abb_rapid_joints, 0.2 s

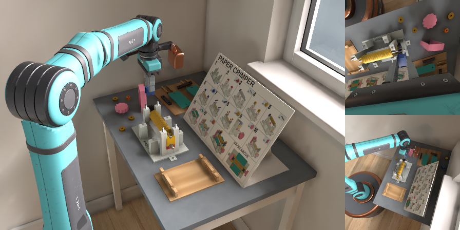R joints -28 -1 104 0 76 47, 577 275 187, 0 0 -100, 33 94 0, 23. Camera -136 -617 903, 54 59 -60, 73 -68 0
MoveAbsJ [-28.1,-0.7,104.1,0.0,76.3,47.3], vmax, fine, tool0;
g_MoveTo 22.6;

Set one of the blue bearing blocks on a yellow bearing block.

MoveAbsJ [-26.6,-2.6,109.0,0.0,73.0,43.4], vmax, fine, tool0;
g_MoveTo 0.0;
